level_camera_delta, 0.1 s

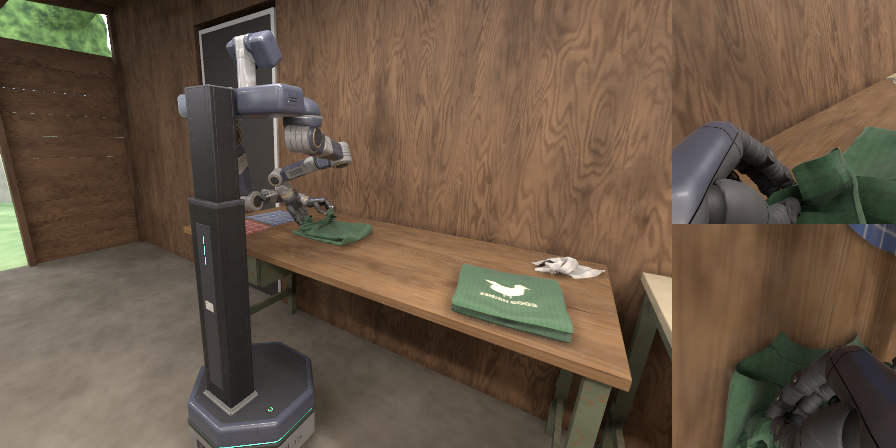R -154 385 1422, 56 73 -40, 1 48 88, 0, tips 16 49 120, 22 58 126, 3 55 124, -12 51 122, -28 53 109. L -28 385 1598, 57 71 -41, -82 50 -27, 0, tips 16 -45 122, 20 -60 126, 5 -58 125, -13 -53 122, -27 -53 109. Base. Camera 1243, 1 26 97, 100 -2 0

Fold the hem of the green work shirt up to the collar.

R498505501499500498500t505530479i497475488m501489495r500500500l500500500 L498505502499499498500t505465478i500526488m500513494r500500499l500500500 B500500500
